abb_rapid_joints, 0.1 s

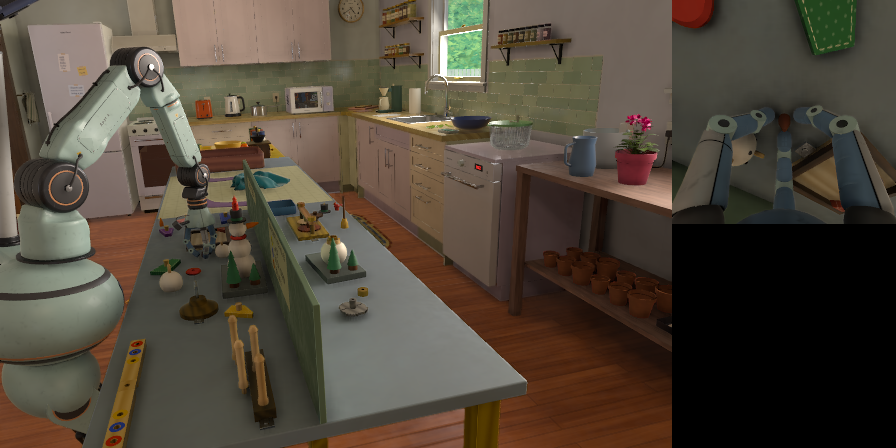R joints -10 34 120 -5 19 -56, 392 76 15, 0 0 -100, 33 94 0, 26, tips 0 -21 147, 18 11 146, -18 11 146. Torso joints 280. Base. Camera -411 -1267 554, 69 66 -30, 68 -74 -5
MoveAbsJ [-10.4,33.9,119.7,-4.7,19.0,-56.0], vmax, fine, tool0;
g_MoveTo 26.3;
Set_thumb [0.0,-21.1,146.7];
Set_index [18.4,10.8,146.5];
Set_middle [-18.0,11.0,146.4];
Set_torso [279.5];
Set_base [0.0,0.0,0.0];

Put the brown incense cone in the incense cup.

MoveAbsJ [-10.3,34.1,119.7,-4.7,18.9,-56.1], vmax, fine, tool0;
g_MoveTo 21.5;
Set_thumb [0.0,-16.1,146.7];
Set_index [14.4,8.8,146.4];
Set_middle [-14.0,8.0,146.4];
Set_base [0.0,0.2,0.0];
